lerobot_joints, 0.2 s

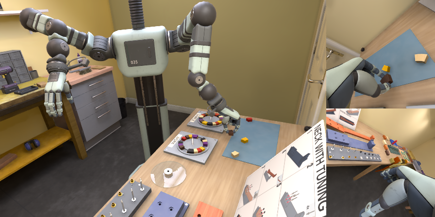R joints 140 45 49 115 57 5 -25, 519 -233 272, 0 0 -100, 100 0 0, 81, tips 13 -10 103, 18 89 104, 3 90 105, -11 90 102. L joints 118 11 7 112 47 3 76, 422 366 56, 1 -1 -100, -9 -100 1, 6, tips 13 -26 104, 13 -52 105, 6 -38 53, -9 -36 47. Torso joints 823. Base. Camera 1124 117 526, -90 -3 -43, 1 100 -9
{"right_j1.pos": 139.9, "right_j2.pos": 45.5, "right_j3.pos": 48.5, "right_j4.pos": 115.3, "right_j5.pos": 57.0, "right_j6.pos": 5.1, "right_j7.pos": -24.9, "right_grip.pos": 100, "right_thumb_x.pos": 12.5, "right_thumb_y.pos": -10.3, "right_thumb_z.pos": 103.3, "right_index_x.pos": 17.7, "right_index_y.pos": 89.0, "right_index_z.pos": 104.3, "right_middle_x.pos": 3.3, "right_middle_y.pos": 89.6, "right_middle_z.pos": 105.3, "right_ring_x.pos": -10.5, "right_ring_y.pos": 89.9, "right_ring_z.pos": 102.2, "left_j1.pos": 118.4, "left_j2.pos": 11.3, "left_j3.pos": 6.8, "left_j4.pos": 112.3, "left_j5.pos": 46.7, "left_j6.pos": 3.4, "left_j7.pos": 76.1, "left_grip.pos": 8, "left_thumb_x.pos": 12.5, "left_thumb_y.pos": -26.0, "left_thumb_z.pos": 104.1, "left_index_x.pos": 12.9, "left_index_y.pos": -51.9, "left_index_z.pos": 105.2, "left_middle_x.pos": 5.7, "left_middle_y.pos": -37.6, "left_middle_z.pos": 53.0, "left_ring_x.pos": -8.6, "left_ring_y.pos": -35.9, "left_ring_z.pos": 46.7, "t1.pos": 823.5, "forward.pos": 0.0, "left.pos": 0.0, "turn_left.pos": 0.0}

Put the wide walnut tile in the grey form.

{"right_j1.pos": 139.9, "right_j2.pos": 45.5, "right_j3.pos": 48.5, "right_j4.pos": 115.3, "right_j5.pos": 57.0, "right_j6.pos": 5.1, "right_j7.pos": -24.9, "right_grip.pos": 100, "right_thumb_x.pos": 12.5, "right_thumb_y.pos": -10.3, "right_thumb_z.pos": 103.3, "right_index_x.pos": 17.8, "right_index_y.pos": 89.0, "right_index_z.pos": 104.3, "right_middle_x.pos": 3.3, "right_middle_y.pos": 89.6, "right_middle_z.pos": 105.3, "right_ring_x.pos": -10.6, "right_ring_y.pos": 89.9, "right_ring_z.pos": 102.2, "left_j1.pos": 118.0, "left_j2.pos": 5.4, "left_j3.pos": 10.2, "left_j4.pos": 113.6, "left_j5.pos": 46.1, "left_j6.pos": 7.4, "left_j7.pos": 72.4, "left_grip.pos": 0, "left_thumb_x.pos": 14.6, "left_thumb_y.pos": -39.4, "left_thumb_z.pos": 100.1, "left_index_x.pos": 15.2, "left_index_y.pos": -39.1, "left_index_z.pos": 100.8, "left_middle_x.pos": 5.7, "left_middle_y.pos": -37.7, "left_middle_z.pos": 53.0, "left_ring_x.pos": -8.5, "left_ring_y.pos": -35.9, "left_ring_z.pos": 46.5, "t1.pos": 823.5, "forward.pos": 0.0, "left.pos": 0.0, "turn_left.pos": 0.0}
